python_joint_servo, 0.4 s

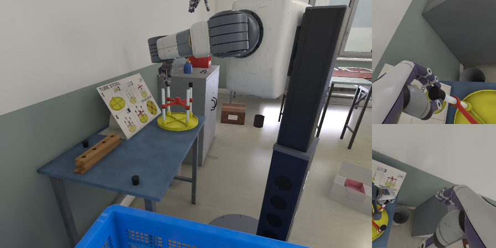R joints 120 55 -77 91 -94 98 -144, 543 -307 1373, 0 0 -100, 100 0 0, 96, tips 15 -12 123, 21 106 124, 4 106 125, -13 107 122, -28 104 102. L joints 80 -11 -89 44 63 -50 30, 672 -184 976, 2 -1 -100, -84 54 -2, 16, tips 15 -32 123, 25 -63 124, 6 -62 124, -10 -43 56, -22 -42 51. Torso joints 761. Base. Camera -217 753 1273, 57 -71 -41, -78 -63 1
right.servo_j([2.101, 0.956, -1.339, 1.593, -1.635, 1.710, -2.516])
right.gripper.move(0.096)
right.move_thumb(0.015, -0.012, 0.123)
right.move_index(0.021, 0.106, 0.124)
right.move_middle(0.004, 0.106, 0.125)
right.move_ring(-0.013, 0.107, 0.122)
right.move_little(-0.028, 0.104, 0.102)
left.servo_j([1.390, -0.198, -1.560, 0.769, 1.093, -0.881, 0.530])
left.gripper.move(0.016)
left.move_thumb(0.015, -0.032, 0.123)
left.move_index(0.025, -0.063, 0.124)
left.move_middle(0.006, -0.062, 0.124)
left.move_ring(-0.010, -0.043, 0.056)
left.move_little(-0.022, -0.042, 0.051)
torso.move(0.761)
base.move(0.000, 0.000, 0.000)

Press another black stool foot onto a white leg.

left.servo_j([1.394, -0.200, -1.556, 0.769, 1.097, -0.890, 0.529])
left.gripper.move(0.012)
left.move_thumb(0.015, -0.031, 0.123)
left.move_index(0.025, -0.064, 0.125)
left.move_middle(0.006, -0.063, 0.124)
left.move_ring(-0.011, -0.044, 0.055)
left.move_little(-0.021, -0.041, 0.051)
